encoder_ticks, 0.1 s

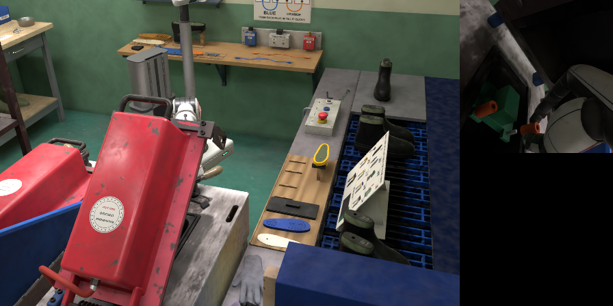R joints 47 54 41 -75 67 27, 505 -740 971, -37 -34 -86, 21 -94 28, 4, tips 21 48 177, 22 84 178, 9 62 95, -14 59 84, -31 58 77. Torso joints 400. Base. Camera 1408 -1386 1947, -53 67 -52, 79 61 -3
2582,2666,2511,1200,2816,2352,4,21,48,177,22,84,178,9,62,95,-14,59,84,-31,58,77,400,0,0,2048

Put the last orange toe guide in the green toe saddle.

2583,2713,2427,1219,2860,2286,0,21,53,175,23,80,177,9,62,95,-14,59,84,-30,58,76,400,0,0,2048
